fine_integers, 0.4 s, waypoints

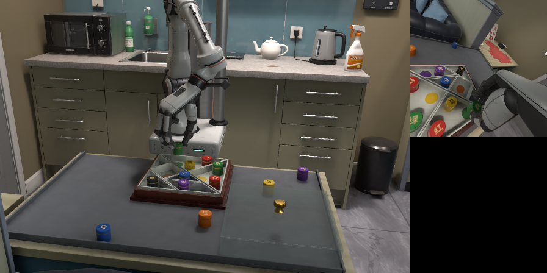R 472 81 887, 1 0 -100, 61 -79 1, 26, tips 22 42 176, 33 89 178, 9 89 178, -15 61 80, -31 59 72. Base. Camera 1637 336 1363, -93 -13 -36, -15 99 2
47234,8061,88719,29667,10164,65,2582,2181,4166,17630,3344,8863,17763,872,8894,17806,-1472,6107,7982,-3103,5912,7241,0,0,0

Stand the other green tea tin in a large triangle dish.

47200,8175,88411,29707,10132,35,1175,2180,5177,17370,3280,8503,17670,856,8239,17552,-1506,6156,7943,-3023,5882,7294,0,33,0
